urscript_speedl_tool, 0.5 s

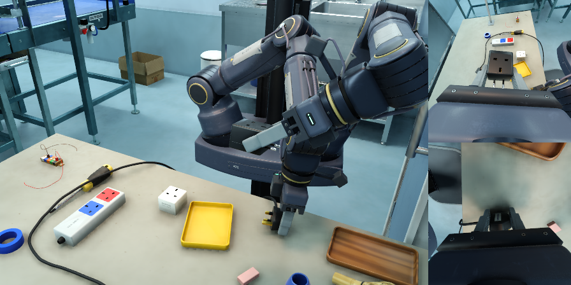R 154 571 632, -13 99 0, -12 -1 -99, 42. L 71 289 512, -77 58 27, 46 21 86, 49. Camera 591, 0 50 87, 100 0 0

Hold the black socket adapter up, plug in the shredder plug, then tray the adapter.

speedl(in_tool([-0.049, -0.015, -0.134, -0.04, 0.07, -0.15]), a=5) # right
rq_move(180) # right
speedl(in_tool([0.016, 0.007, 0.016, 0.08, -0.05, 0.37]), a=5) # left
rq_move(163) # left
